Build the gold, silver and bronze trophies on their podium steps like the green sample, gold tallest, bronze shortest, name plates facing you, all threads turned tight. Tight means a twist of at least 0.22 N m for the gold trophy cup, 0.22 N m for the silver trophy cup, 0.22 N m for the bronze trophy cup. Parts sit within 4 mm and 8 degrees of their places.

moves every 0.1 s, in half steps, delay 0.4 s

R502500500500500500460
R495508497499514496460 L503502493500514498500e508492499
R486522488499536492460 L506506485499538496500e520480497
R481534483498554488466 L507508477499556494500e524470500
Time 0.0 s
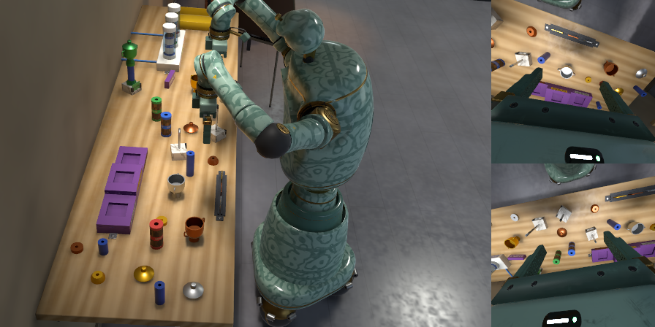C539 R497736665500600500506500400110e511691735 L494743590500600500506500400110e537708536

R477540479498564484500 L508510473499566492500e527466502
R474542478496568484500 L508510473497570490500e523468505
R474544476492568487500 L508510473495570491500e512484502
R472544474490568487500 L510510472493570493500e505504495
R472542474488568488500 L510512472493570493500e501516490
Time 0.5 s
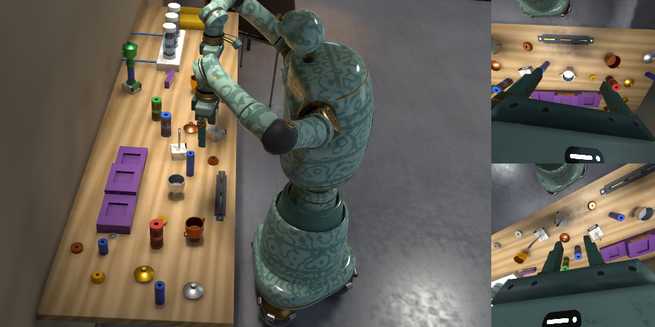C539 R493743661509600497469500405040e506697732 L495745585504600499468501405110e543702536

R472540474486568490500 L510512472493570493500
R470540474487568492500 L510510474491570495500
R468542474485570494500 L511510476490570498500
R468542474485570496500 L511512476490570498500
R466542475484568498500 L511512478490570498500
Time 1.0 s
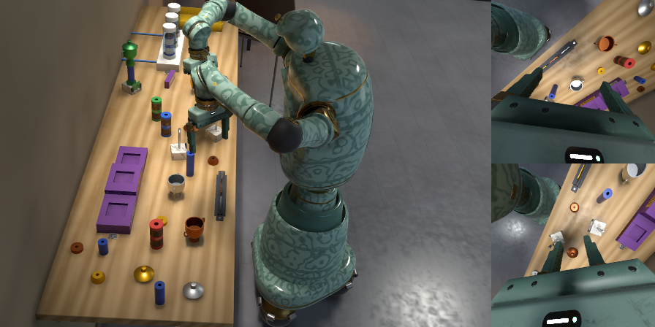C539 R486754655514597482421500438040e501708732 L497748578508599490420500440110e544702535

R464542475484568500500 L511510480492570499500e517524481
R464540477484568502500 L512510482492570501500e525524478
R464540477482570505500 L512510482490570503500
R467536481485562506500 L514512484490570503500
R472530486489550506500 L514512486490570503500
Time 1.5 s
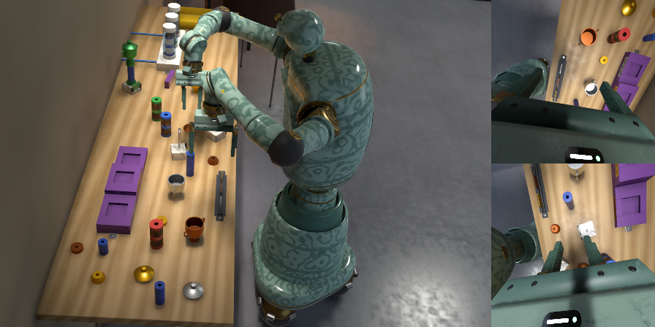C539 R475768647498592462400500506040e497723737 L500752571497597478401500511110e547710529

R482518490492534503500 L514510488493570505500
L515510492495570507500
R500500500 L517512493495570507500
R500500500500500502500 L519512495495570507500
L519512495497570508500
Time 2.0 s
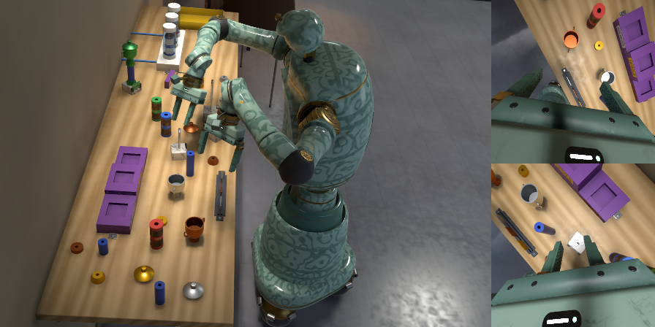C539 R467776642474587458415500553040e496729736 L503755567479595477425500566110e554719524

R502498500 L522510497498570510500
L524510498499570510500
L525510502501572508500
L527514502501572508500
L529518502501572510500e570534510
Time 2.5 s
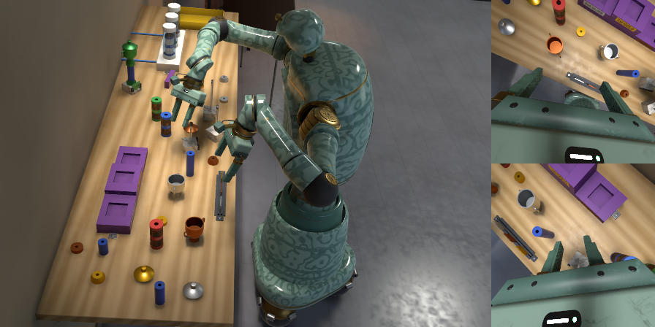C539 R467777642472586458417500555040e496730736 L508759566460591496489500599110e575733517

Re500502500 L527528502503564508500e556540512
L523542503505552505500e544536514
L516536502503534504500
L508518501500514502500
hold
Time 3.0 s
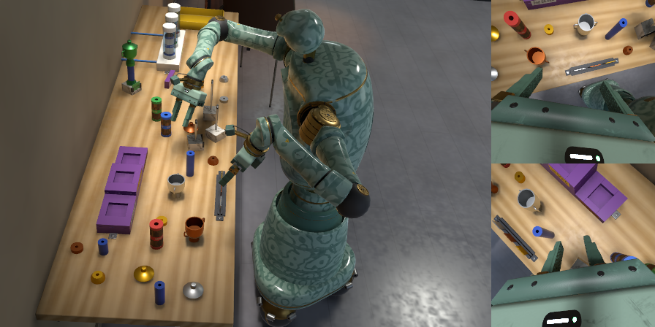C539 R467777642472586458417500555040e496731736 L515764566459588525553500585110e596742519

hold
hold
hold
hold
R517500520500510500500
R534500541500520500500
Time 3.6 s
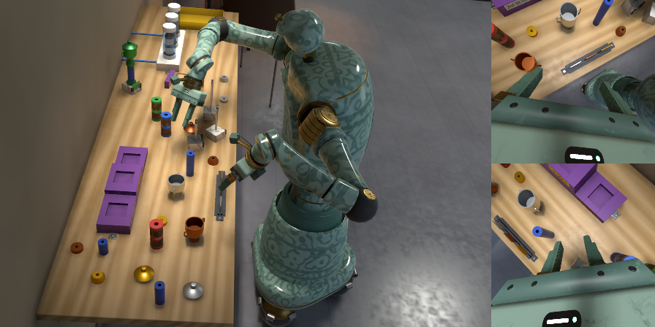C539 R467777642472586458417500555040e496731736 L517769567462586533565500576110e600745520

R544498554500526500500
R547500558500528500500
R540500551502524500500
R530500538502518498500
R517500520500510498500
R507500505500504500500
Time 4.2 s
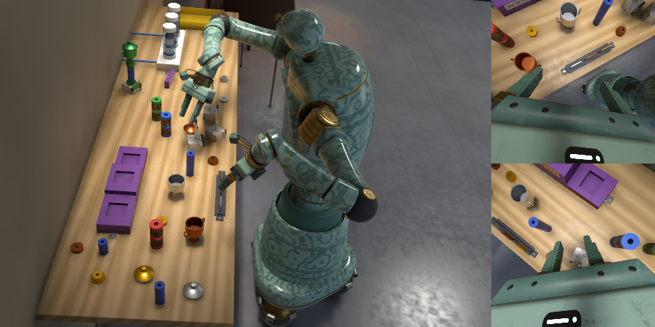C539 R476777653465586463428500569040e499729745 L517769567462587533565500576110e600745520

hold
hold
hold
hold
hold
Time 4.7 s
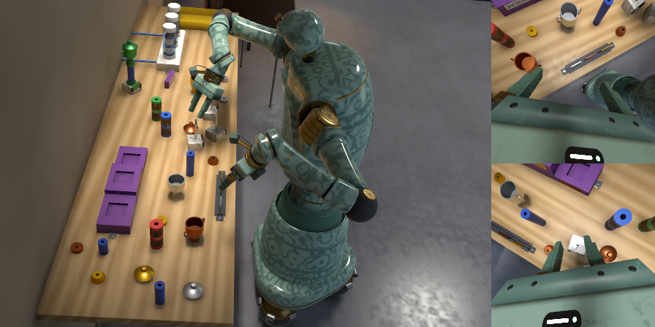C539 R480777658462586467435500576040e500728748 L517769566462587533565500576110e600745520

R500522502
R501546504
R501554504
R500552502
R500542502
R500530502
R500514502
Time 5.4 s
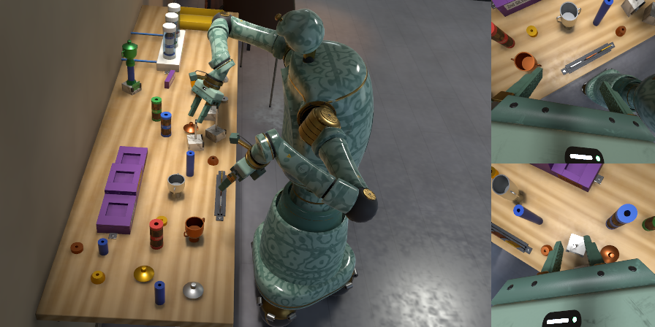C539 R480785658462587467435500576040e500733748 L517769567462587533565500576110e600745520

hold
hold
hold
hold
hold
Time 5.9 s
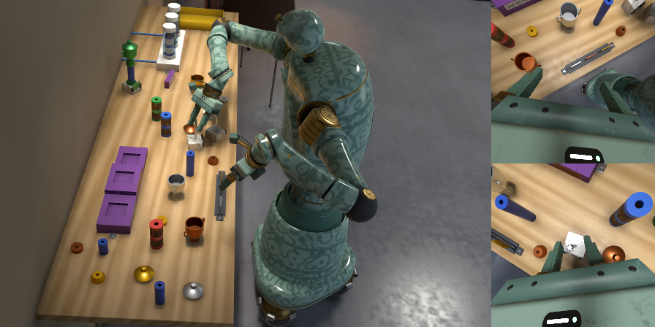C539 R480792658462587467435500576040e500737748 L517769567462587533565500576110e600745520

hold
R500500500500500500460
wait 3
R491488495500502500500
R476468485
R455460472500504500500
R436466461500508502500
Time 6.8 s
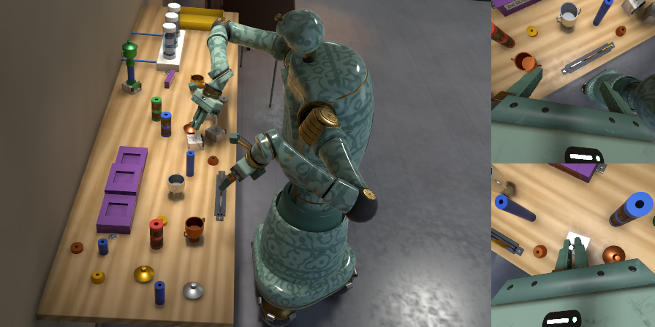C539 R480792658462587467435500576007e500737748 L517769566462587533565500576110e600745520

R423474455500508502500
R420476451498508500500
R420476453498508500500
R420476453498508502500
R420476451498508502500
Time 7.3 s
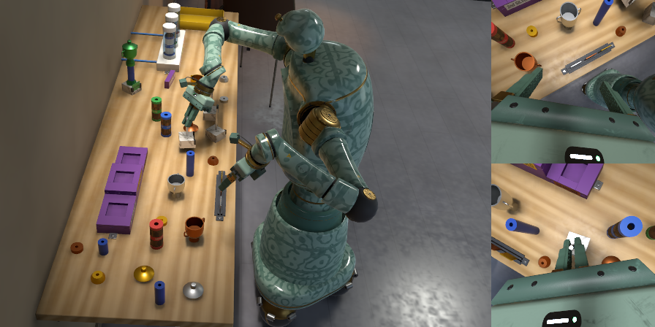C539 R468785652461587470438500579007e496734738 L517769567462587532565500576110e600745520

R418476451500508502500
R418476453500508502500
R420478453498510502500
R431494460498508502500
R451520471500506502500
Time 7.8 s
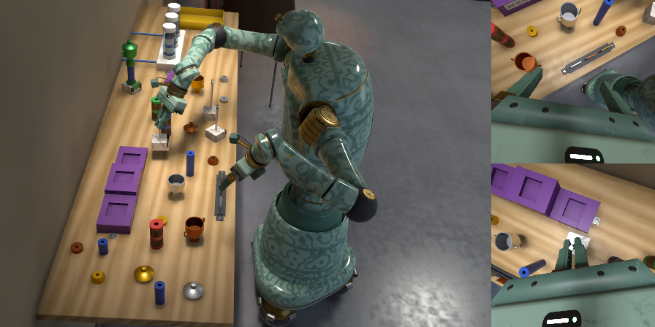C539 R445780638459587472444500583007e493732718 L517769567462587532565500576110e600745520

R471526484
R489514494
hold
hold
hold
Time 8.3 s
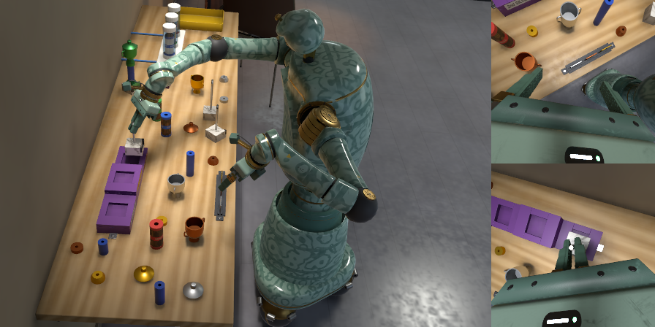C539 R427781628458587475450500587007e495734698 L517769566462587532565500576110e600745520

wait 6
R502496502
hold
hold
R499506506489500510500
R500516512481500519500
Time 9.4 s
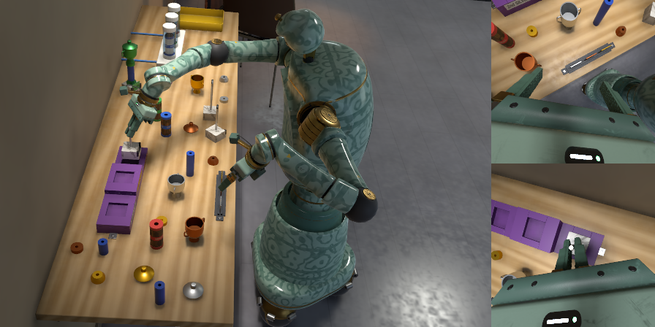C539 R426782628457587475450500587007e495735698 L517769566462587533565500576110e600745520

R506518513484500516500
R510510511491500507500
R511504508496498503500
R511502508
R502502502503500495500
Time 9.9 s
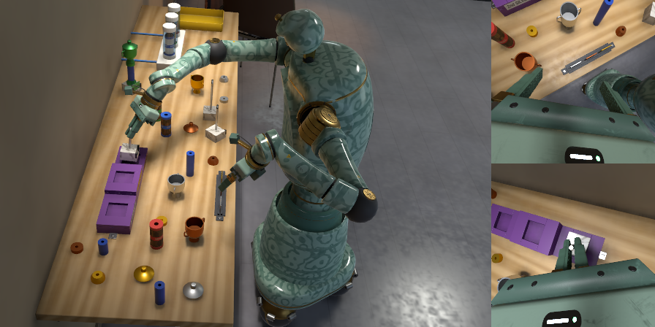C539 R426785630449579467450503587007e493740708 L517769567462587533565500576110e600745520

R495506495511500490500
R493508491514500488500
R493508491512500488500
R493506493509500493500
R495504495505500495500
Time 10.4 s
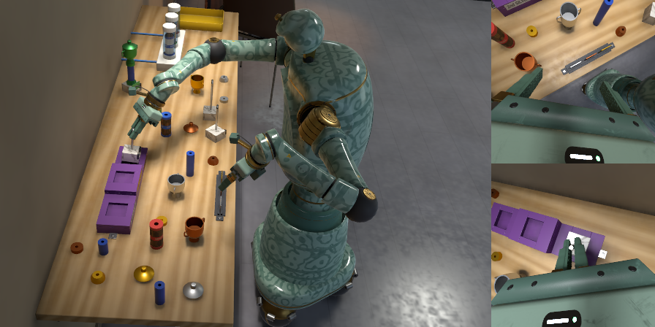C539 R427786630451581468449503586007e493740708 L517769566462587533565500576110e600745520

hold
hold
hold
R502498500
R502498500
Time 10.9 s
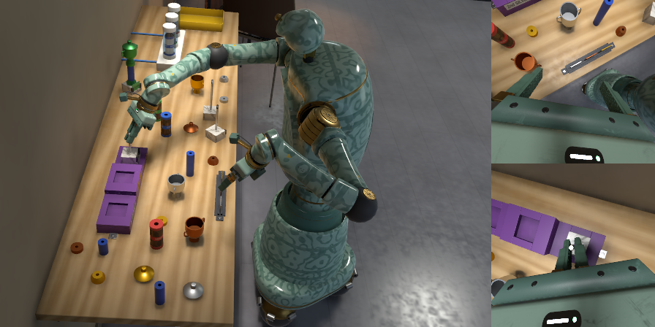C539 R425789628457587474449500586007e495739698 L517769566462587533565500576110e600745520

hold
hold
R500498500500500500523
hold
hold
hold
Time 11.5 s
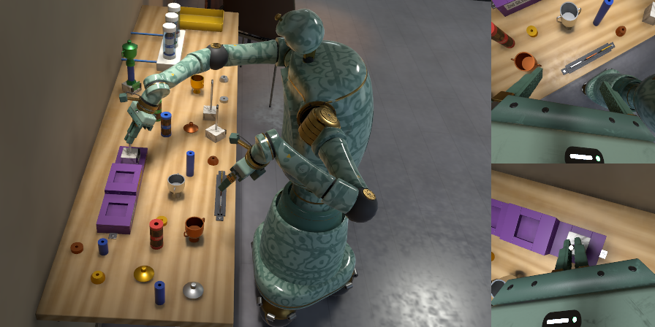C539 R425789628457587474449500586007e495739698 L517769566462587533565500576110e600745520

R513476508
R531438520
R555432514500494502500
R575464491500480500500
R586496469502470498500
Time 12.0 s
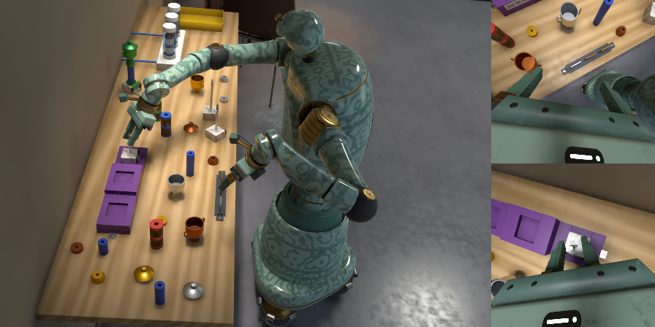C539 R426788628457587474449500586030e495738699 L517769566462587533565500576110e600745520

R591510458502464500500
R597516455500462500500
R598518455500462498500
R597520455500462498500
R598520455500460500500
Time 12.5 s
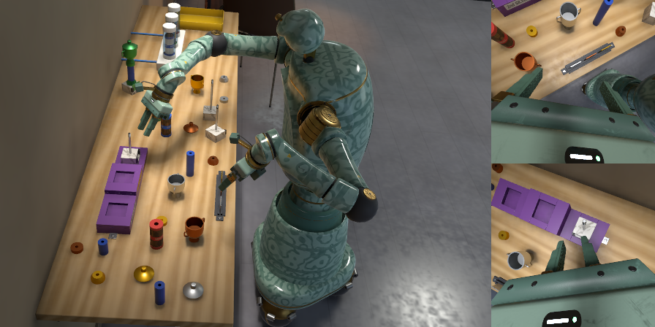C539 R443779626461587468436500577030e493732710 L517769566462587533565500576110e600745520

R597518457500460500500
R597518457500462498500
R597520455500462498500
R597520457500462500500
R597518457500462500500
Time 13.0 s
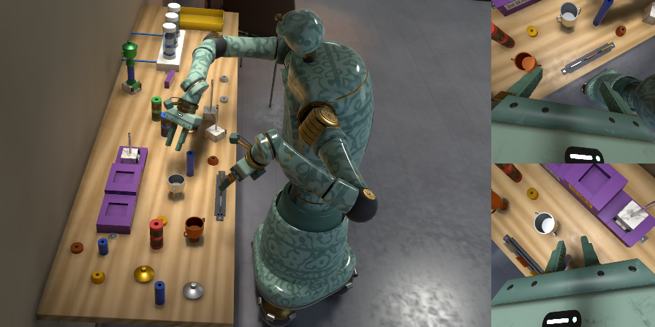C539 R470784613475587457413499549030e493735708 L517769566462587533565500576110e600745520

R595518458500462498500
R582528466500468498500
R555546478498480500500
R530544487498488500500
hold
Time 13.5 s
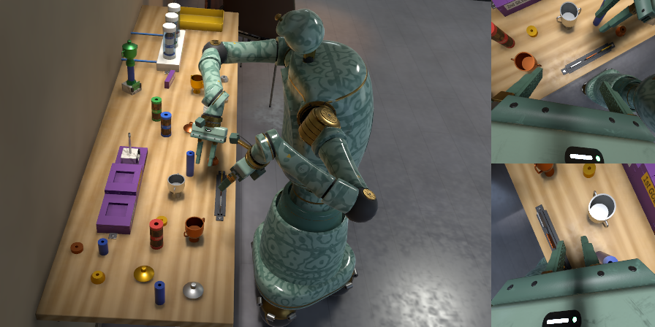C539 R497789601493587451401500514030e495740698 L517769567462587533565500576110e600745520

R502502500
hold
hold
R500500502
hold
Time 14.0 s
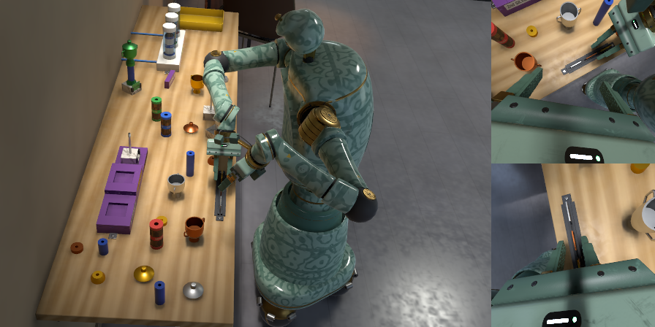C539 R507798596500586450400500500030e496745695 L517769567462587533565500576110e600745520

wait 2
R500516500502500500494
R502532498
R502534498500498500500
R500526500
R500514500
R502504500
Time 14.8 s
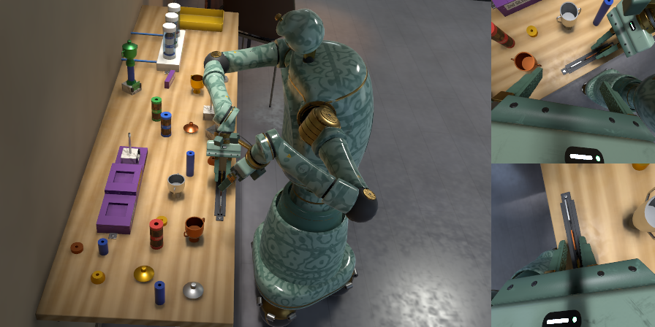C539 R507801596500587450400500500024e497747694 L517769566462587533565500576110e600745520

hold
hold
hold
hold
hold
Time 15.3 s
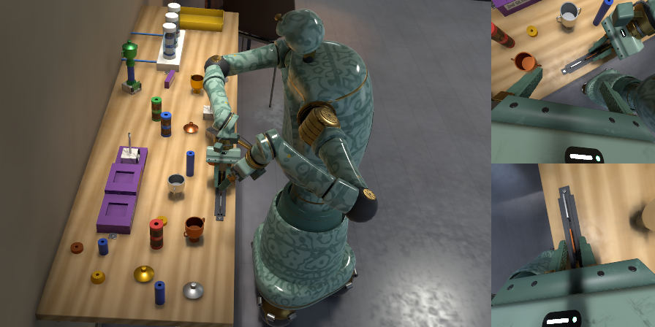C539 R507805596501587450400500499024e497749694 L517769566462587533565500576110e600745520

R500498500500500500476
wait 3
R502478500
R502440502
R502416502
R502416502
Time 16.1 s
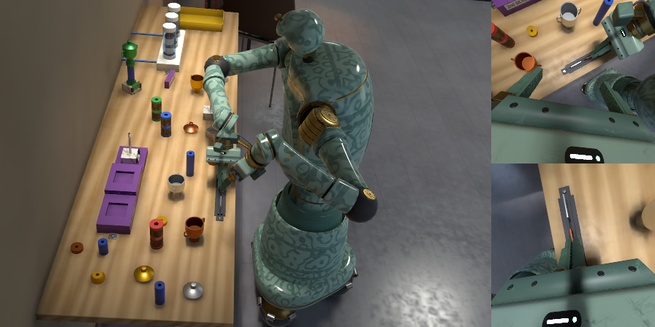C539 R507805596501587450400500499002e497749694 L517769566462587533565500576110e600745520

R502430500
R500446500
R500464500500498500500
hold
hold
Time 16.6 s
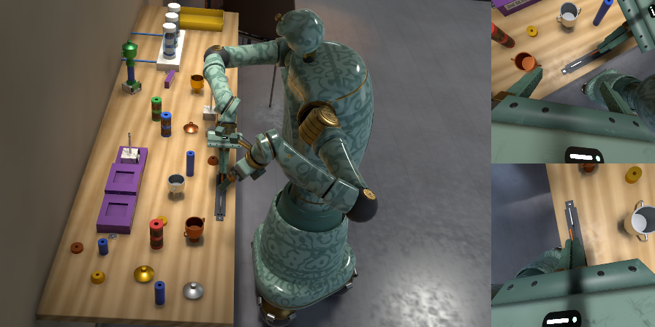C539 R507786596500587450400500499002e496737694 L517769566462587533565500576110e600745520

hold
hold
hold
B503500499
B508500497
B514501494
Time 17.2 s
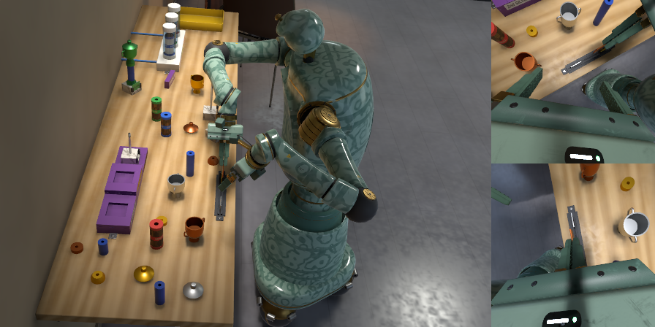C539 R507781596501587450400500498002e496735694 L517769566462587533565500576110e600745520

B518501492
B521500491
B523500491
B524501491
B523501491
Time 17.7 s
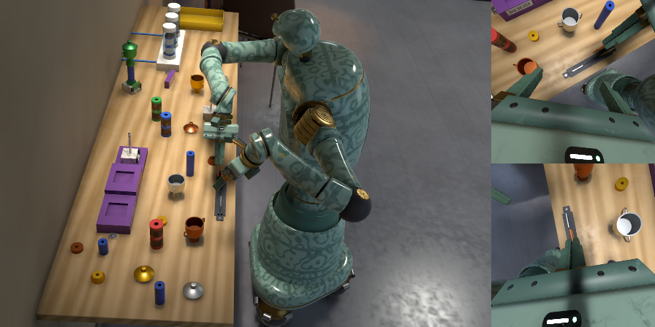C539 R501782597500587450400500500002e491735696 L510769567462587533566500575110e592745520

B520501491
B517500493
B512500495
B506500497
hold
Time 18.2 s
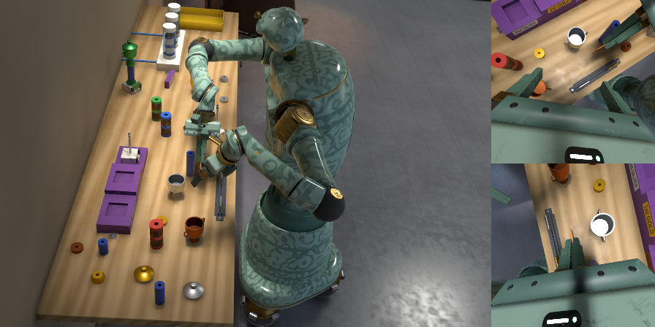C539 R486782599498587450400500503002e480735698 L494769569464587535569500573110e575745519

hold
hold
hold
R474504516
R446508534500498500500
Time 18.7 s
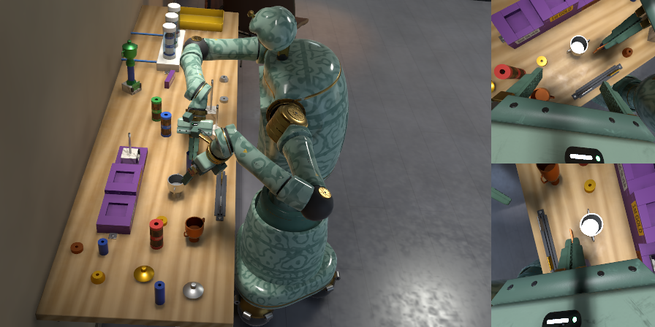C539 R483781600498587450400500504002e477735699 L491769570464587535569500572110e570745519

R428512545
R422514548500498500500
R420514548
R420514548500498500500
R420514548
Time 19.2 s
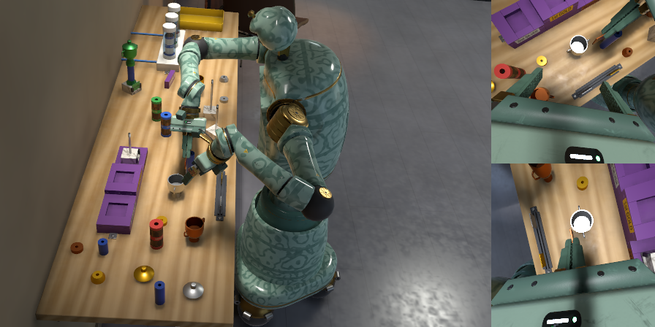C539 R472783607498587450400500503002e476736706 L490769570464587535569500572110e570745519

R420514548500498500500
R420514548
R422514548500498502500
R433512542
R450508532500498500500
